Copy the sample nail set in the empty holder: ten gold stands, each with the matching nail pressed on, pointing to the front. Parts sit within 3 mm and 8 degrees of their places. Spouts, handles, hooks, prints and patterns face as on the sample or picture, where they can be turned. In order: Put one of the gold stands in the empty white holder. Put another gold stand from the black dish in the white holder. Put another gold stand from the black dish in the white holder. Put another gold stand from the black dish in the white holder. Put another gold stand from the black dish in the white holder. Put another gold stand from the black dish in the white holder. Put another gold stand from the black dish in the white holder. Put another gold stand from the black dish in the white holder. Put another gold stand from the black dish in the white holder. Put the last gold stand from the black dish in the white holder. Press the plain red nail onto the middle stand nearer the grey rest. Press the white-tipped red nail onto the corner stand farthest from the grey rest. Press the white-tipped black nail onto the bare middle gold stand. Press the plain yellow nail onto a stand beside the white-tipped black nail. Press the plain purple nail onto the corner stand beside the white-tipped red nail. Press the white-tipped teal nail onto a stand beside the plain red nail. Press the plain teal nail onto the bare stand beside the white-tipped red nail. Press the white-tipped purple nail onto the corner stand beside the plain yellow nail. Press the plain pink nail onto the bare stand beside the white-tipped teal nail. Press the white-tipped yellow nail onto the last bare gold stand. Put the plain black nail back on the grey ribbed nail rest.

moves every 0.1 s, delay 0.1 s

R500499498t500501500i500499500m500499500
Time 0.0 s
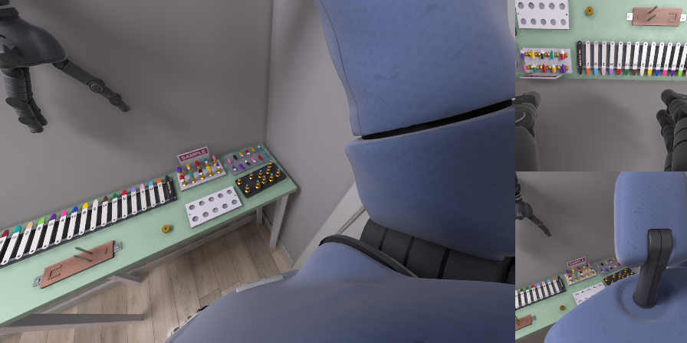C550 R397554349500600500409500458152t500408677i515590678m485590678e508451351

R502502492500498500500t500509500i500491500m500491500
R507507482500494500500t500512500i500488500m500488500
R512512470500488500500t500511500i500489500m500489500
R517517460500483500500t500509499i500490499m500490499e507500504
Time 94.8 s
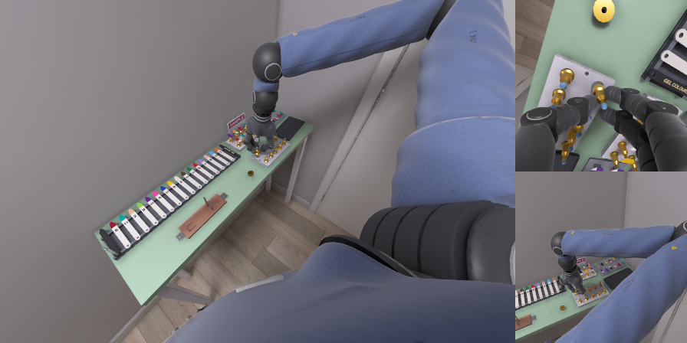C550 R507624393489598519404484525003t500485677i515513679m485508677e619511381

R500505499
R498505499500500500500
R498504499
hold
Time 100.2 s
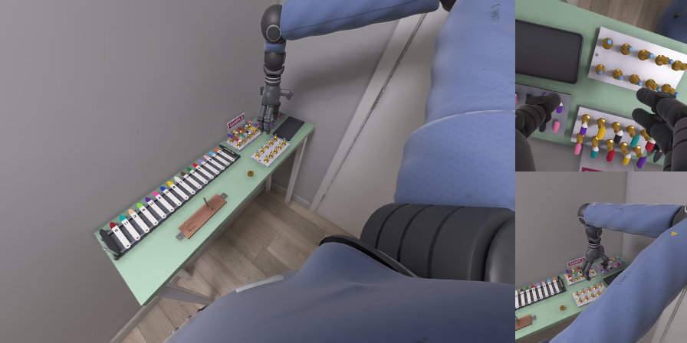C550 R521613426499600498470498405093t500437677i515553678m485551678e614496378

R511500527501467500500t500509499i500488492m500488489e493497502
R511500527500467500500t500509500i500488487m500487483e492498503
R512500527500466500500t500509500i500488485m500489487e490498504
R512501527501466500500t500512493i500489489m500489492e491500504
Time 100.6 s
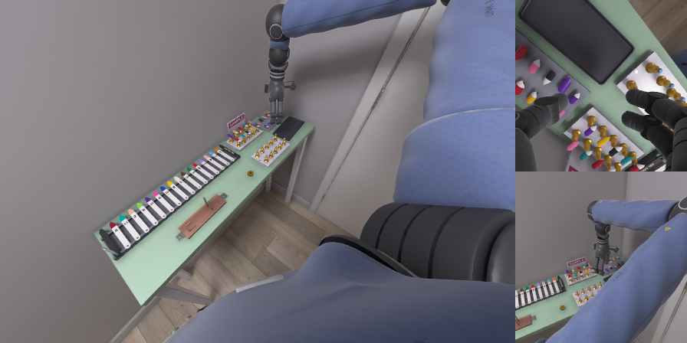C550 R528613440500600497527497404062t500449676i515535663m485533661e611494379

R511501526501466500500t500512489i500490494m500490498e494509507
R511501526501466499500t500512485i500491498m500495499e492510508
R512501527501466499500t500512488i500495500m500495500e489504506
R511501527501466500500t500510492i500495500m500495500
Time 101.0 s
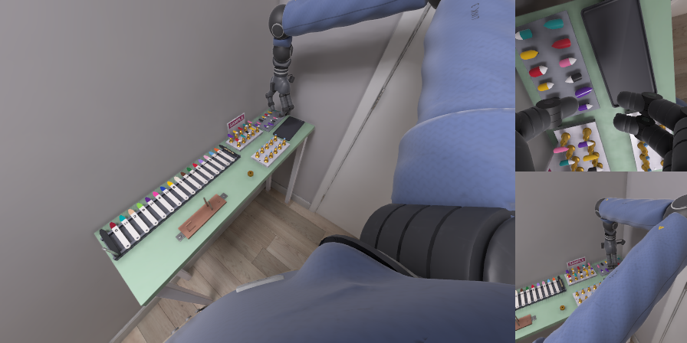C550 R532615451502600498567497426040t500464662i515526660m485526660e607495381

R511503526501466500500t500508497i500496500e491510508
R511506525501467499500t500506499e490512509
R509511521501471499500t500505500e490513509
R506517514501478500500t500502500i500500499e494519510
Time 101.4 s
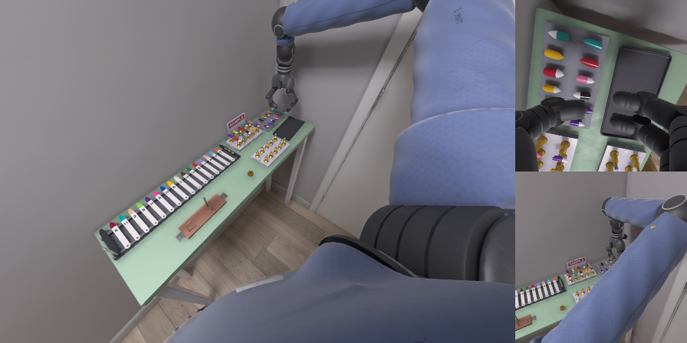C550 R537618463503600498594497466027t500473658i515522660m485522660e603498384

R503515507501486500500t500503499i500499499m500499499e499519508
R502507502t500503500i500499500m500500501e499512505
Rt500502499m500499499
Rt500503499i500497500m500497499
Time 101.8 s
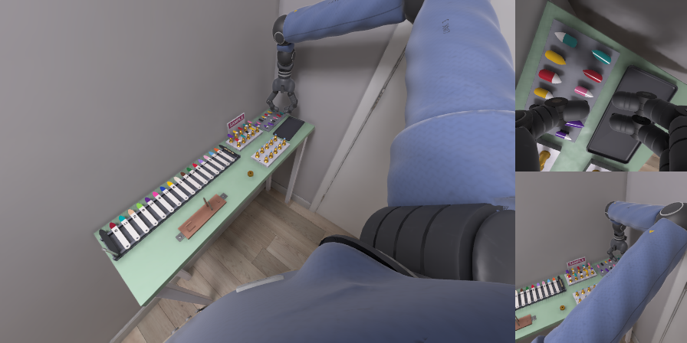C550 R538623465503600499597497478023t500476658i515521660m485521660e604503385

Rt500501500i500500501m500499499
Rt500501501m500501501
Rm500502501
R499502499i500501500
R499506499
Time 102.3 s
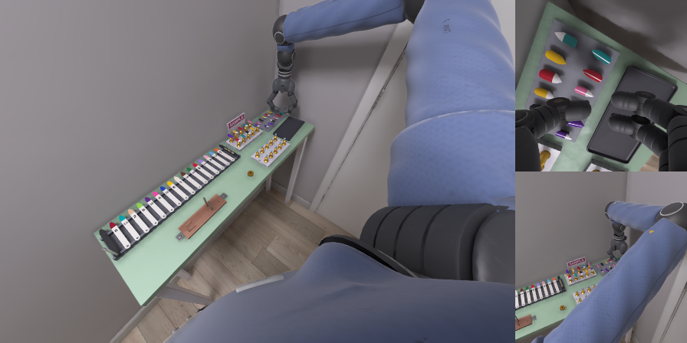C550 R538623465503600500597497477022t500477658i515521660m485521660e604503385

R500510498
R500511499
R500512499
R499511499e499515505
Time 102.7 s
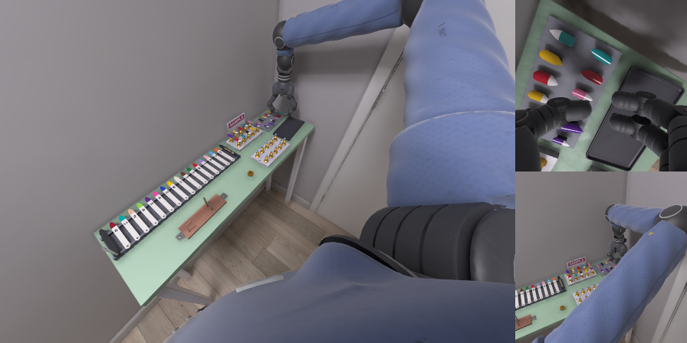C550 R538628465503600499597497477022t500477658i515522660m485521660e603506386

R499507498e500513504
Re499508503
hold
hold
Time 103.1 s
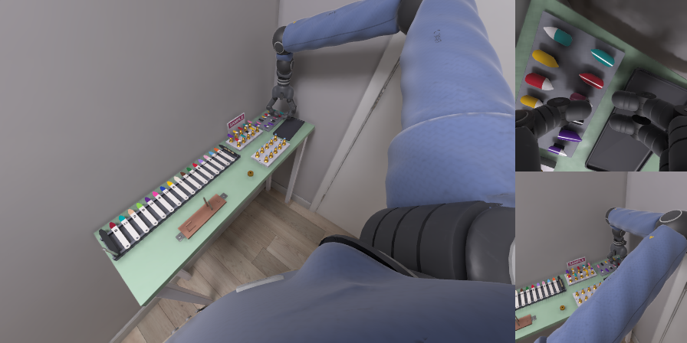C550 R538631465503600499597497477022t500477658i515522660m485521660e604509387

R498502501
R497505502
R498505501
R499502500
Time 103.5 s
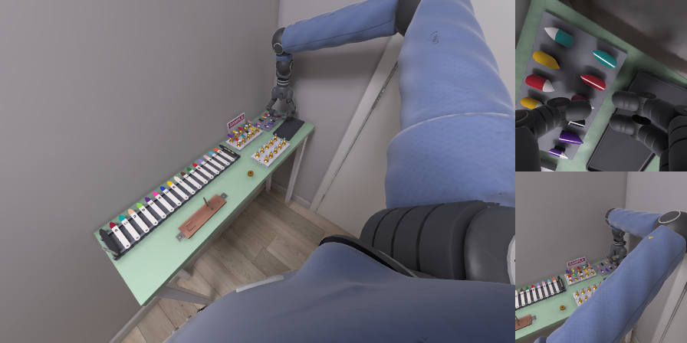C550 R537633466503600499597497477022t500477658i515522660m485521660e603510388

hold
hold
R500494500t500499501
R500490501499500501500
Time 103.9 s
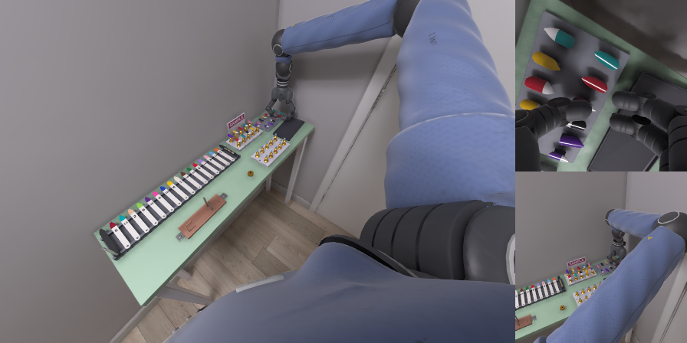C550 R537633466503600500597497477021t500477658i515522660m485521660e603510388

R499490505498500503500
R499493508498500504500
R499498509499500503500
R500502507500500502500
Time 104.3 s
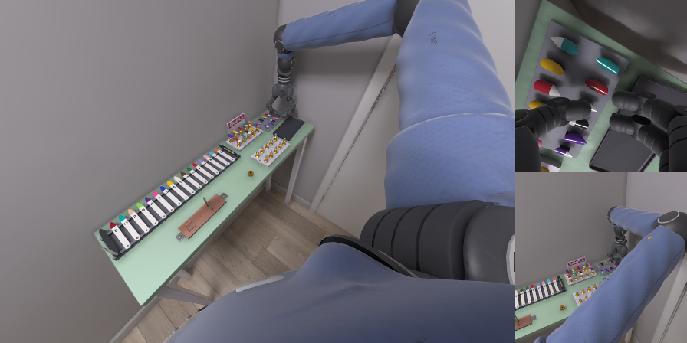C550 R537630469498600497597501477022t500477659i515522660m485521660e602510388

R500502504
hold
R499498498
hold
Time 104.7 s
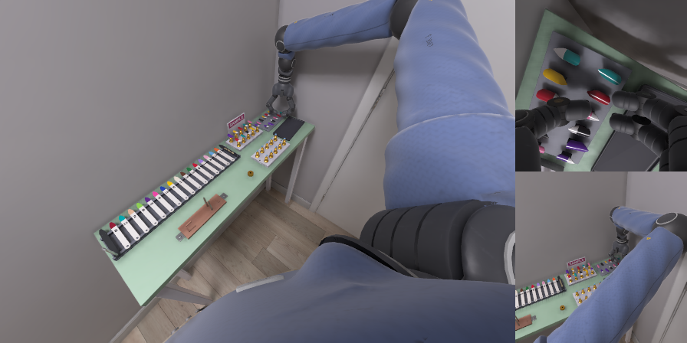C550 R537632471497600497597502477022t500477659i515522660m485521660e602511388

hold
hold
R500502499500499500500
R500504499
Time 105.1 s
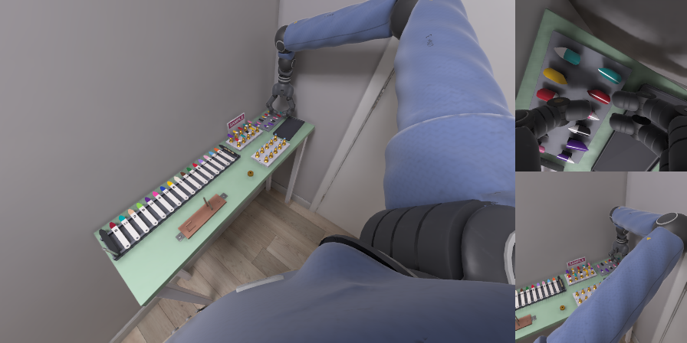C550 R537633471497600497598502478022t500477659i515522660m485521660e602512389

R500506498500499500500
R500505498e499510503
R500503499e499511503
hold
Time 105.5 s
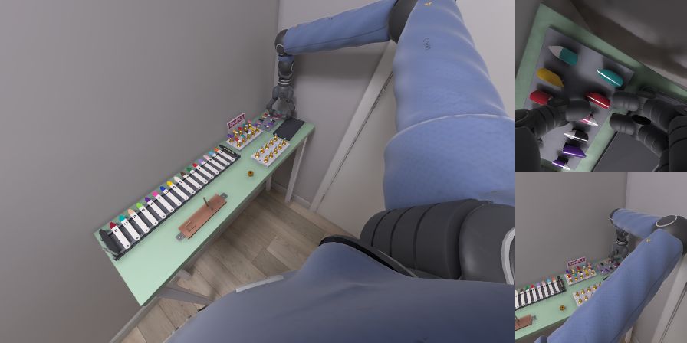C550 R537635471497600497598502479022t500477659i515522660m485521660e602514389

hold
hold
R499497498
hold
hold
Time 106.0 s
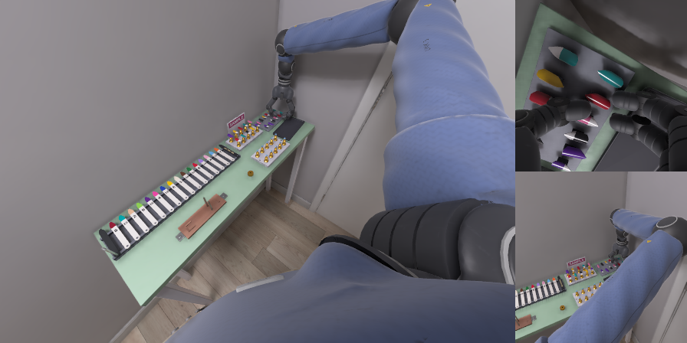C550 R537635471497600497598502479022t500477659i515522660m485521660e602514389

hold
R501498498500495500500t500505500i500495500m500495500
R502498498500489500500
R502498498500488500500t500505500i500495500m500495500
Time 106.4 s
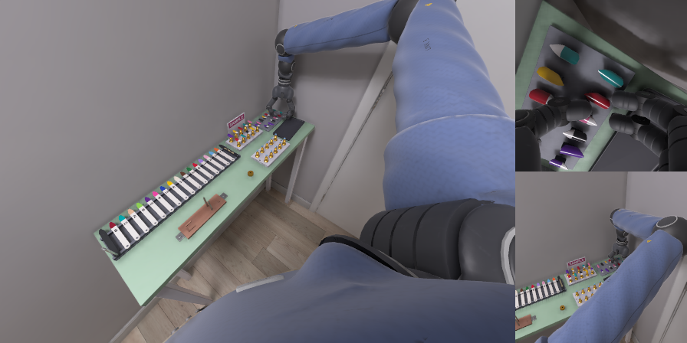C550 R537635470497600496599502489014t500481659i515518660m485518660e602513389

R501498499500488500500t500504500i500495500m500495500
R500498499500488500500t500503500i500495500m500495500
R500498498500489500500t500503500i500495500m500495500e496505503
R500497498500493500500t500504500i500495500m500495500e499509503
